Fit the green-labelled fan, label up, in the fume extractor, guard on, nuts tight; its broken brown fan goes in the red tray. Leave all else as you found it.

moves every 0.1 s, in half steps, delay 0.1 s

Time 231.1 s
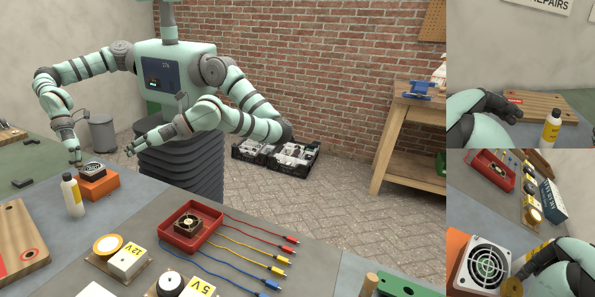C528 R391611436500600501546501411010t514524604i513555605m505538553e336562515 L449582415429558541550500587073t513504605i518418606m504418605e550586453

R501496503499600502500
R501496503499598502500
R501498503499600502500
R501498503499600502500
R502496501500598500500e561478437
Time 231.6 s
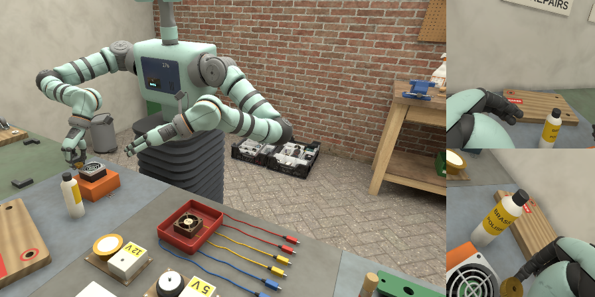C528 R391611436501600500456501410011t514523604i513555605m505538553e343564505 L449582415429558541550500587073t513504605i518418606m504418605e550586453

R502496501502590501500t501510498i501490498e561454437
R501496503501556503500t501503499i500497499
R499498502501512503500t501500500i500501500
R499498502502458501500t501499500i500501500
R499498504500414500500t501499500i500502500
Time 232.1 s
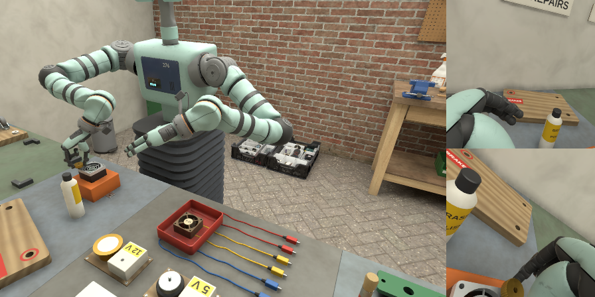C528 R391611436500600500413500450012t512522604i513556605m505538553e354557494 L449582414429558541550500587073t513504605i518418606m504418605e550586453

R497498505500396500500t501498500i500502500
R498498503500390500500t501497500i501503500
R501498503498388499500
R501496503498388499500t500498500i500502500m500499504
R499496502498388499500t499499500m500500505
